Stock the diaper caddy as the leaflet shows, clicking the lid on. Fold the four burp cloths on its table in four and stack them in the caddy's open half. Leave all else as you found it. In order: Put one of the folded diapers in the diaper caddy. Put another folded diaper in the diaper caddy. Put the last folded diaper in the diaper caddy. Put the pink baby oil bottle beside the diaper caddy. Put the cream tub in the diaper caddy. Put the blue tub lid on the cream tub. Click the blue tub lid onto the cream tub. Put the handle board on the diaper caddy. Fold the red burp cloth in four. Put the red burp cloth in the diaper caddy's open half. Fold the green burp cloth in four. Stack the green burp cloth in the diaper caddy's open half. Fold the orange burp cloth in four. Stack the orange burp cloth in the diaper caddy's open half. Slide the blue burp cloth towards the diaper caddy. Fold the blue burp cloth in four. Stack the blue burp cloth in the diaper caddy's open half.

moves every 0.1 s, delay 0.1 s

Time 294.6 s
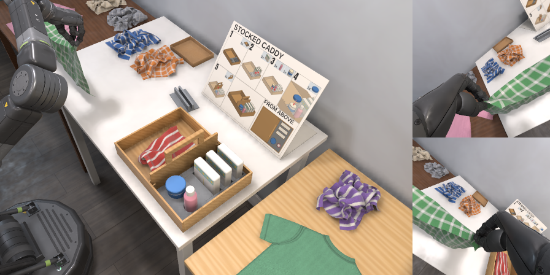C549 R396668494500600500571500570000t515542624i524545624m506548626r490543556l478542551e406639404 L350668550499600500423499437000t513464625i524452625m507450627r490458556l478458551e263656546

R492506490500502500500 L488506495500500499500
R491509489 L486509495
R493513490500502500500 L487512496
R496516493 L491514498
R499518496e503503498 L496516500
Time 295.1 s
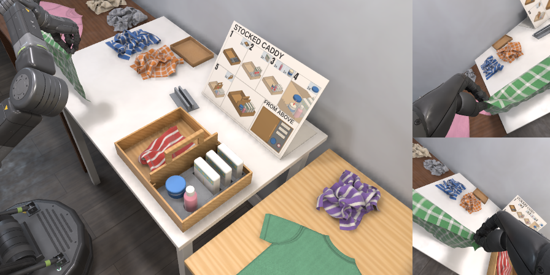C549 R392673490500600500573500568000t515542624i524545624m506548626r490543556l478542551e407639402 L344673549501600500423500437000t513464625i524452625m507450627r490458556l478458551e257660547

R503518500 L502518502
R507518503 L506518504
R509518506 L509517507
R511516508 L511516508
R513514510 L513515509e505502502
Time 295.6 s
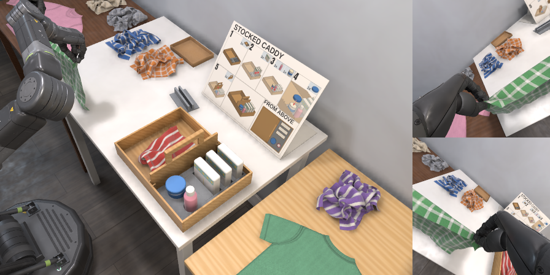C549 R395682491500600500573500568000t515542624i524545624m506548626r490543556l478542551e410642402 L345682551500600500423500437000t513464625i524452625m507450627r490458556l478458551e255665548

R514513510 L514513510e506501502
R514513510 L514512511e508501502
R514513510 L514512510
R514514510 L514512510
R515513510 L515512510
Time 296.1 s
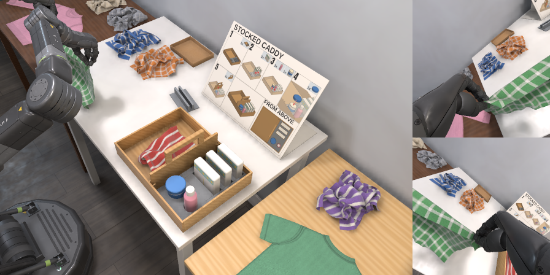C549 R402690498500600500573500568000t515542624i524545624m506548626r490543556l478542551e412647406 L353690557500600499423500437000t513464625i524452625m507450627r490458556l478458551e259666549

R515513510e503508507 L514513511
R514512510e502507508 L514513511
R514512511e501506508 L514512510
R514513511e502509509 L515512510
R515513511 L515512511
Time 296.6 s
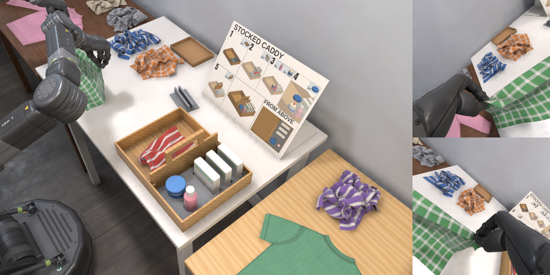C549 R410697504500600500573500568000t515542624i524545624m506548626r490543556l478542551e414651410 L361697564500600499423500437000t513464625i524452625m507450627r490458556l478458551e264667551

R515512511 L515512511
R515512511 L515512511
R514512510 L515511510
R515512510 L514511511
R515512511 L515511511
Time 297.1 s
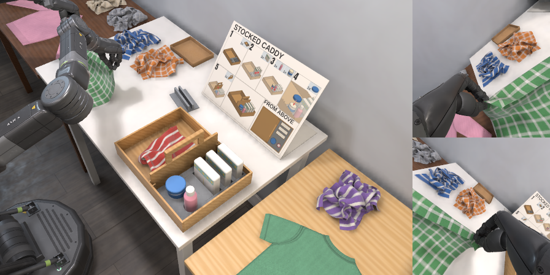C549 R418704510500600500573500568000t515542624i524545624m506548626r490543556l478542551e415657414 L369704570500600499423500437000t513464625i524452625m507450627r490458556l478458551e271669552

R515512511 L515512511
R515512511 L515512511
R515512510e498508511 L514512511e515502500
R514512510 L514511510
R512510509 L513509509
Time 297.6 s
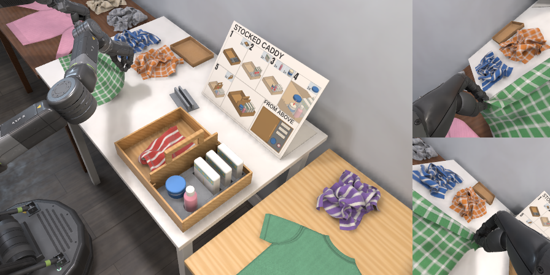C549 R425711517500600500573500568000t515542624i524545624m506548626r490543556l478542551e415662420 L376711577500600499423500437000t513464625i524452625m507450627r490458556l478458551e278671552

R511509508 L511508507r500499500
R509506505 L508505505
R505503503 L505503503
L502500501
R500499499
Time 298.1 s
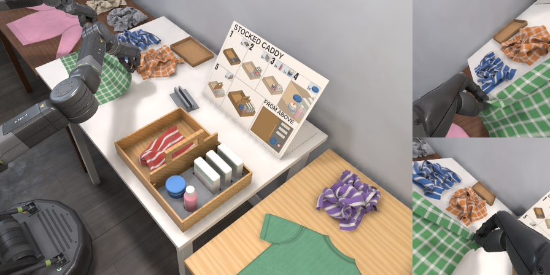C549 R430715520500600500573500568000t515542624i524545624m506548626r490543556l478542551e414665423 L381715580500600499423500437000t513464625i524452625m507450627r490457556l478458551e283673552

hold
hold
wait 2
R498499497501501500500 L499499498501500499500
R496499496501501499500 L497499497
R492499494502501498500 L495500497502500498500
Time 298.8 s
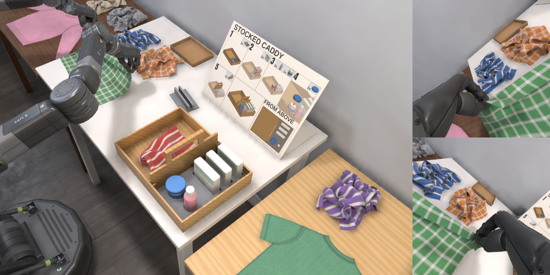C549 R429715520500600501574500567000t515542624i524545624m506548626r490543556l478542551e414665423 L381715580501600500423501437000t513464625i524452625m507450627r490457556l478458551e283673552

R488500492502501498500 L493500496502501498500
R485501490502502497500 L491501495503501497500
R484501489503502496500 L490501495503501497500
R483501489503502496500e501493493 L489501495503501496500
R483502489503502497500e500494495 L489502495503502496500
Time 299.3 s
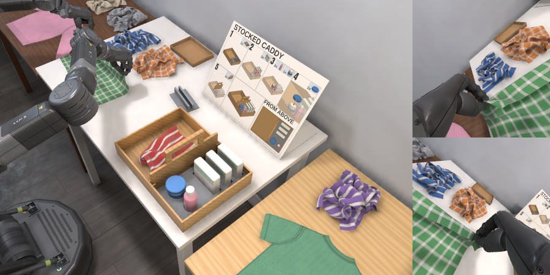C549 R423716517506600505575493565000t515542624i524545624m506549626r490543556l478542551e415664420 L377716579506600505422507438000t513464625i524452625m507450627r490457556l478458551e277674553

R483502489503502497500e500494494 L489502495503502496500
R483502489503502497500 L490502495503502497500e484503500
R483501489503502496500 L490501495503501496500
R483502489503502496500 L490501494503501496500
R483503489503502496500t505531482 L488504494503501496500
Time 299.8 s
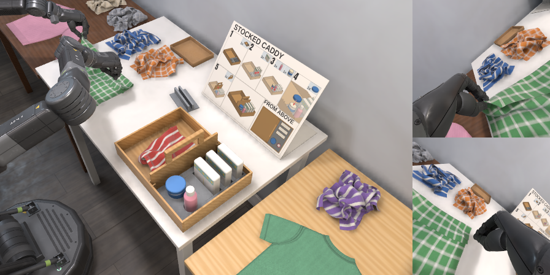C549 R415717512512599510577484562000t515548623i525546624m506546625r490543556l478542551e415660417 L372717577513599510421516441000t513464625i525452625m507450627r490457556l478458551e268676553

R483504490504502496500i494487493 L488504494503502496500
R483507490504502495500t500499500i498502500m500502499r500498503l501499503 L487506493504502495500
R484509491504501495500m500503500r500498505l501498504 L486508492504502495500
R484510491504501495500t501506498i498497499m500499498r500498505l501498505 L485510491504502495500
R485510491504501495500t503522488i497488494m499490493r500501499l500501499e497500507 L485510492504502494500
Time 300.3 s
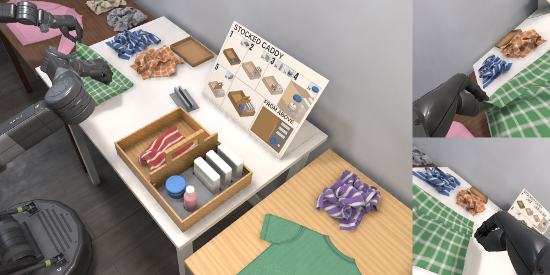C549 R407721508520597516577474558000t515548622i524550625m505549625r490541560l479540554e415660417 L366721574521597515421526444000t513464625i524452625m507450627r490457556l478458551e258681552

R485510491504501494500t503516492i498490496m499493496r500501497l500501498 L485510492504501494500
R486510491504501494500t501503497i499497499m498499499 L485510491503501495500
R486512491503500495500t499495500i498503501m498502501r500501497l500501498 L486511490503501495500
R487512491503500496500i499502501r500501499l500501499 L487511490503501495500
R488512490503500497500r500500501l500500501 L488512490503501496500
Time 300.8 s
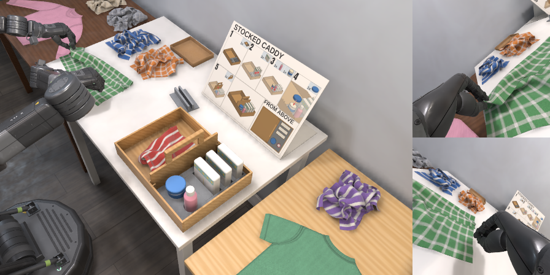C549 R400726504530593522575463555000t515547621i525550625m505548624r490543557l478541552e414661421 L359727571531593521423537448000t513464625i524452625m507450627r490457556l478458551e247686550

R488512490502500497500m500502501r500499502 L489511491502501497500
R490510491502500497500r500499503l501499502e495503510 L490510492502500498500
R491509492e496504509 L491509492502500498500
R494506494501500498500l501499501e497504507 L494506493501500498500
R496505495m499502501e498503505 L496504495
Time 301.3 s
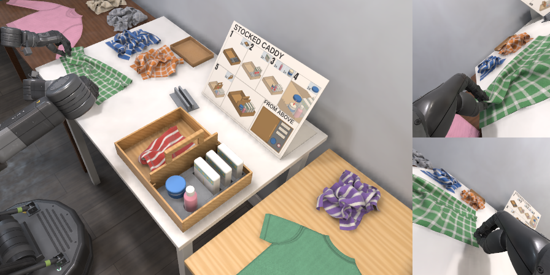C549 R395732500534590526573457554000t516547621i526551626m505549624r490542560l479540554e412664425 L354732567535590524425543450000t513464625i524452625m507450627r490457556l478458551e240690547

Rl500500501e498500503 L498500497
hold
L500499499501500500500
Rr500499500
hold
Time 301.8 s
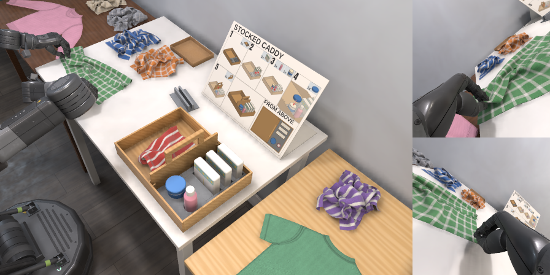C549 R394733499535590526572457554000t515546621i525551626m504549624r490542560l479540555e412665427 L353733566536590525425544450000t513464625i524452625m507450627r490457556l478458551e239690546

Ri501500500
R500498499t500495501i502502501m500504502r500500501
R501496499499500502500t499485502i503510502m500513503r500500502l500500502
R504492500497499504500t499475501i500521501m500522502r500498503l500500503
R507488500496498506500t499476501i500522501m501522500r500498504
R509485502495498508500m501515499r500499503
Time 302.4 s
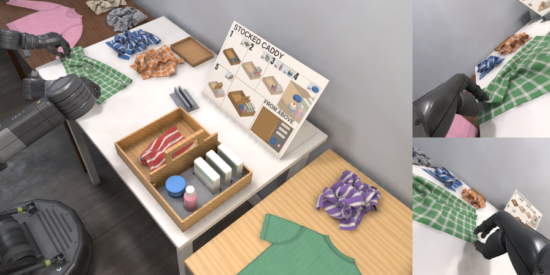C549 R395731500531592523573461556020t515529623i527564628m504565627r490540563l478540557e413664425 L353733566536590525425544450000t513464625i524452625m507450627r490457556l478458551e239690546

R513484503493498509500i498509498m501507499l500500501
R517485506492498510500i498502498r500501501
R521488509492498510500t501500501m501500500r500501501
R524491511493499510500i499499500l501499501e503498491
R527493513493499510500i499500500m501499500e502501496
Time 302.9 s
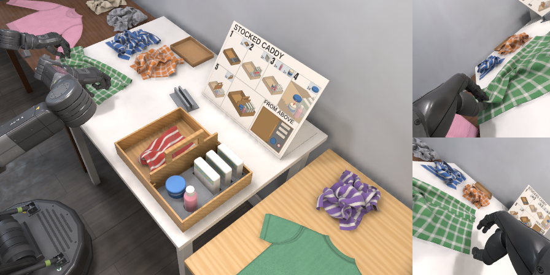C549 R403725503515598512576481562043t515518624i525575626m505575626r490540566l478540558e416661416 L353733566536590525425544451000t513464625i524452625m507450627r490457556l478458551e239690546

R526495513494500509500t500501500i499499499m501499499e501502500
R523497511494500508500t500501500i499499499e500506505
R518497508496500505500
R513499505497500504500
R508497503
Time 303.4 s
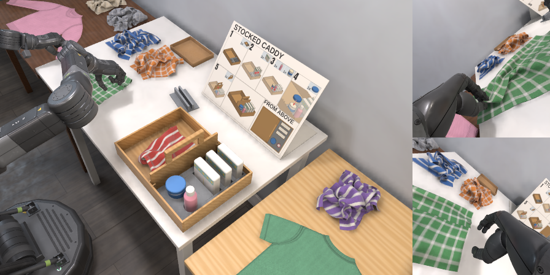C549 R413724508502600502578497563040t515519624i524574625m506574625r490540566l479539559e417662416 L353733566536590525425544450000t513464625i524452625m507450627r490457556l478458551e239690546

hold
R500499499500500500500
hold
hold
L502497500499500501500
L504494502
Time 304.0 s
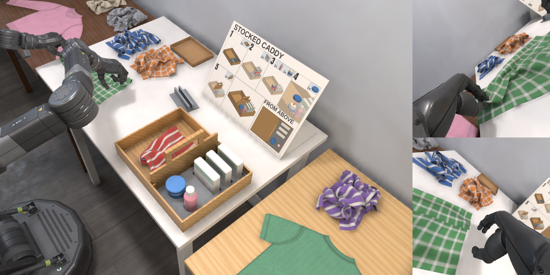C549 R415724509500600500578500563040t515519624i524574625m507574625r490540566l479539559e417663417 L353733566536590524425544450000t513464625i524452625m507450627r490457556l478458551e239690546

L507489504498500503500
L509486507497500504500
L512482509496500506500
L513481510496500506500
L515479511496500507500e524484508
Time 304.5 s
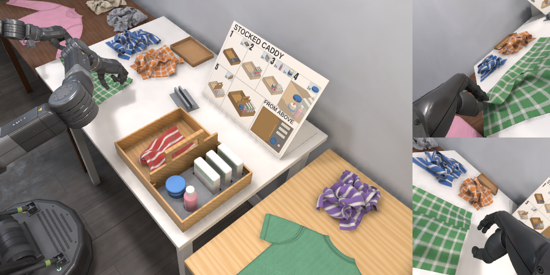C549 R415724509500600500578500563040t515519624i524574625m507574625r490540566l479539559e417663417 L357728570529594520422535448000t513464625i524452625m507450627r490457556l478458551e244688548

L515479511496500507500
L516480512496500506500
L517482513496500506500
L517484513496500506500
L518485513497500505500
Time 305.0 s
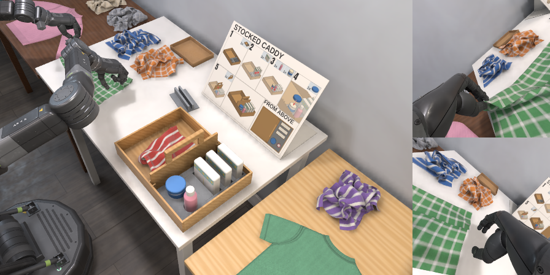C549 R415723509500600500578500563040t515519624i524574625m507574625r490540566l479539559e417664417 L365719577519598512419522446000t513464625i524453625m507450627r490457556l478458551e256680552

L519486514497500505500
L519486514497499505500
L519486514497499505500
L518487514498500504500
L519489514498500504500e532491498
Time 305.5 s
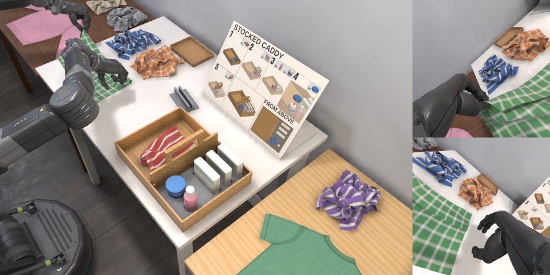C549 R415724509500600500578500563040t515519624i524574625m507574625r490540566l479539559e417663417 L374712584510599506417511445000t513464625i524453625m507450627r490457556l478458551e270675553

L519492514498500504500e534491497
L519495514498500504500
L518500515498500503500
L519502515499500502500
R500498499 L519504515499500502500
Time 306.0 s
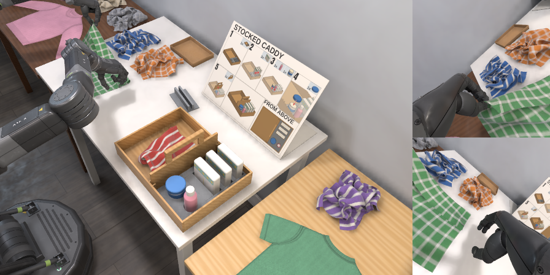C549 R415724509500600500578500563040t515519624i524574625m507574625r490540566l479539559e417663417 L384710592503600501417503445000t513464625i524453625m507450627r490457556l478458551e287672552

L517506513499500502500
L513505511
L509503507500500501500
L506501504
L503500501
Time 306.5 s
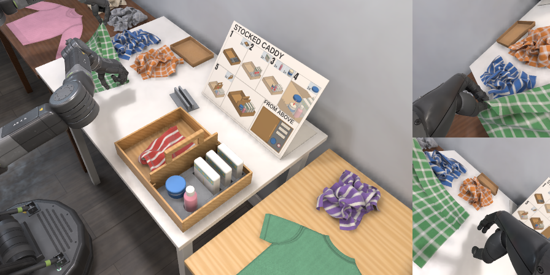C549 R415724509500600500578500563040t515519624i524574625m507574625r490540566l479539559e417663417 L391713598500600500417500445000t513464625i524453625m507450627r490457556l478458551e301675549

hold
hold
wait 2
R498499499500498500500t500496500i500504500m500504500
R495500501500496500500
R490500503500494500500
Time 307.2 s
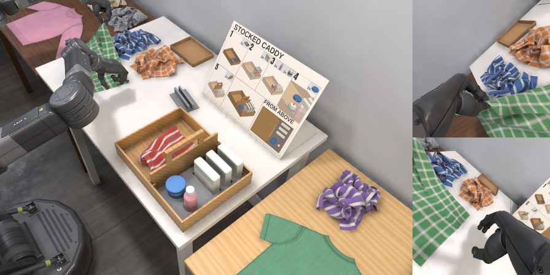C549 R414724509500600500577500564043t515517624i524576625m507576625r490540566l479539559e417663417 L391714599500600500417500445000t513464625i524453625m507450627r490457556l478458551e303675548

R486501504500491500500
R483502506500488500500
R480503507500486500500
R479502507500486500500e498503507
R479502507501486500500e498502506
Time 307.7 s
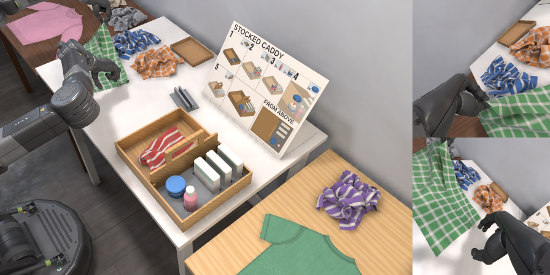C549 R406725513500600500563500578048t515515624i524578625m507578625r490540566l479539559e416665418 L391714599500600500417500445000t513464625i524453625m507450627r490457556l478458551e302675548

R479502508501486500500e498502506
R479503507500485500500
R480504507500486500500
R481505507501488500500
R483509506501489500500
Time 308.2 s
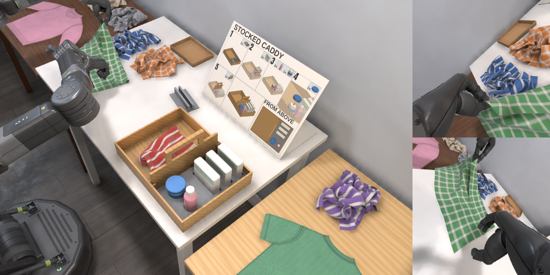C549 R396727517500600500542500591048t515515624i524578625m507578625r490540566l479539559e416666421 L391714599500600500417500445000t513464625i524453625m507450627r490457556l478458551e303675548

R486511505501490500500
R490513504501493500500
R492512503501495500500
R495509502
R497506501500498500500
